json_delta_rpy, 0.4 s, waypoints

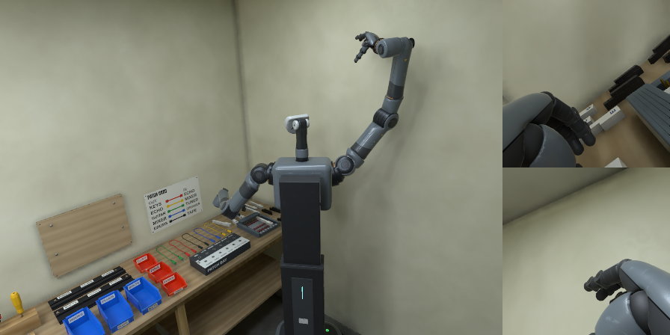R 187 -267 1941, 73 54 -42, 57 -14 81, 96, tips 17 -13 122, 29 106 123, 6 107 125, -18 107 121. L 478 485 908, 29 -22 -93, -79 49 -37, 32, tips 17 -23 124, 26 -70 125, 6 -71 125, -13 -40 67. Base. Camera -1454 -131 1916, 92 24 -32, 23 -97 -8

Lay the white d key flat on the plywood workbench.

{"right": {"position": {"x": 0.1, "y": 0.3, "z": 0.0}}, "left": {"position": {"x": -3.3, "y": 2.4, "z": -24.7}, "rotation": {"roll": 1.9, "pitch": -0.7, "yaw": 0.0}, "thumb": {"thumb_x": 0.1, "thumb_y": 0.5, "thumb_z": 0.1}, "index": {"index_x": 0.5, "index_y": -0.3, "index_z": 0.0}, "middle": {"middle_x": 0.0, "middle_y": -0.1, "middle_z": 0.0}, "ring": {"ring_x": -0.1, "ring_y": 0.4, "ring_z": -0.3}}}
